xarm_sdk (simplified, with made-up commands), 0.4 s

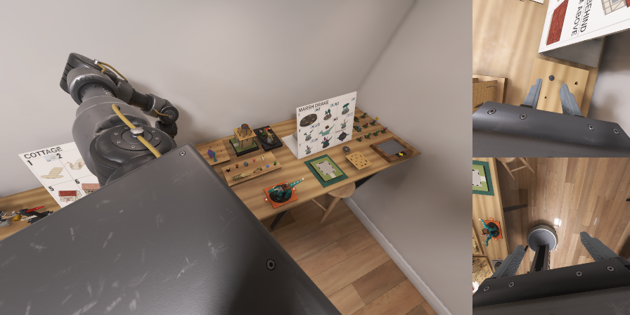R 513 -280 449, 0 0 -100, 0 -100 0, 110. L 115 664 106, -36 12 -93, 31 95 0, 36. Base. Head 50 53. Camera 98 58 761, 39 47 -80, 77 -64 0
right.set_servo_cartesian([512.8, -279.7, 448.9, 180.0, 0.0, 0.0])
right.set_gripper_position(850)
left.set_servo_cartesian([115.3, 663.5, 106.1, 180.0, -22.0, 162.0])
left.set_gripper_position(278)
base.move(0.0, 0.0, 0.0)
head.move(50.4, 52.7)

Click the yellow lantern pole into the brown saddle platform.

right.set_servo_cartesian([512.9, -279.7, 448.8, 180.0, 0.0, 0.0])
left.set_servo_cartesian([111.8, 664.4, 98.4, 180.0, -22.0, 162.0])
base.move(-0.1, 0.0, 0.0)
